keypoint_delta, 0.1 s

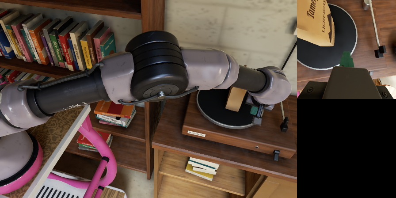R 390 646 587, 22 89 40, 87 1 -49, 0. Camera 708, -1 70 71, 100 1 0

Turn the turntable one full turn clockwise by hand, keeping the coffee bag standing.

R506529504497499503505499499
